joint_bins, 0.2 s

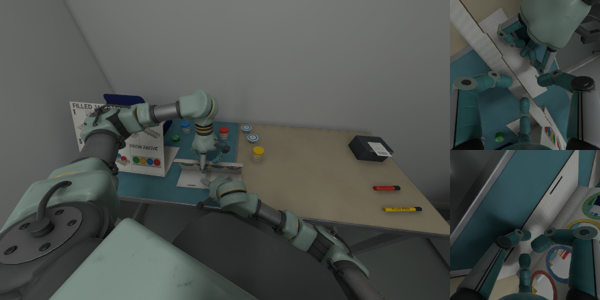R joints 43 -3 -79 107 49 -98 89, 373 223 11, 38 51 -77, 70 38 61, 11, tips 0 4 144, 16 10 108, -16 9 109. L joints 73 55 -71 117 137 -125 126, 393 260 119, -16 -6 -99, -92 -34 17, 44, tips 0 30 133, 25 -16 133, -26 -16 132. Torso joints 348. Base. Head 26 46. Camera 94 36 584, 62 30 -72, 44 -90 0

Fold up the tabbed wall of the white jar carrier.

128 128 128 128 128 128 128 60 128 128 128 128 128 128 128 128 128 127 129 128 129 127 129 127 78 128 128 128 128 128 128 128 128 128 128 128 128 128 128 128
